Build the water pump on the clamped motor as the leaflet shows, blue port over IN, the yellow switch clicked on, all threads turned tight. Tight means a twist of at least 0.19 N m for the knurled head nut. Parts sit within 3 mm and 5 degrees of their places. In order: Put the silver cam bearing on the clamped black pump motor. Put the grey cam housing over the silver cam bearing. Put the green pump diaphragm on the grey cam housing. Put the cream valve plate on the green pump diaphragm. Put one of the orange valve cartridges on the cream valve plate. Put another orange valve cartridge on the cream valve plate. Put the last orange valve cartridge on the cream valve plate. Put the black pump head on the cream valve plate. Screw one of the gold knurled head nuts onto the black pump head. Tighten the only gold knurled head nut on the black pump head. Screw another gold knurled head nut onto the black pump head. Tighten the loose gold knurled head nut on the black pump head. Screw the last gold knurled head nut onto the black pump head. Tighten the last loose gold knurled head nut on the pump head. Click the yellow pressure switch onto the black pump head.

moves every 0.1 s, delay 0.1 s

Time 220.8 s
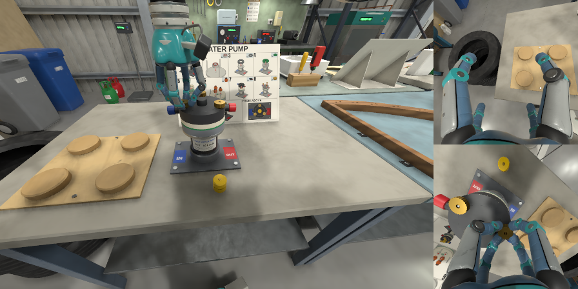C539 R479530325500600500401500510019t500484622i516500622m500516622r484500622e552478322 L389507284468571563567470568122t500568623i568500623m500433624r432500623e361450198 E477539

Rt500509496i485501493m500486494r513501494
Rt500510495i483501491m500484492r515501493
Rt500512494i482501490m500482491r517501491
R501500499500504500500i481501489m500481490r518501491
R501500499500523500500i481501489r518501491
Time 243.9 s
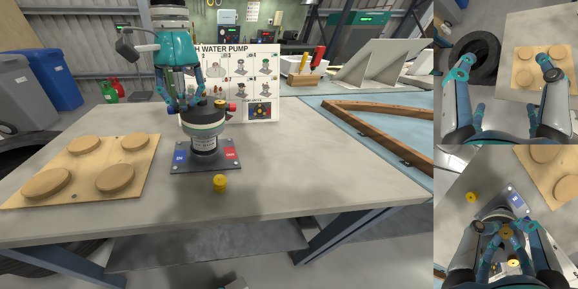C539 R479531325500600500493500600020t500484622i517500622m500517622r484500622e552474323 L389507284468571563567470568122t500568623i568500623m500433624r432500623e361450198 E477539

R501498499501555500500t500506497i491500495m500489495r510500495
R501498499500555500500i492500496m500491496r509500496
R500498499500555500500i491500496
R501498499501556500500i492500496r508500496
R501498499501556500500
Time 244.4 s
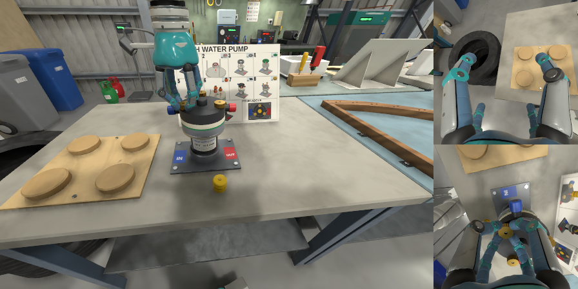C539 R479531325500600500588500547020t500483622i517500622m500517622r484500622e552478322 L389507284468571563567470568122t500568623i568500623m500433624r432500623e361450198 E477539

R501498499500555500500
R501498499500555501500
R501498499501555500500
R501498499500555500500
R501498499500555500500i491500496m500490495r510500495
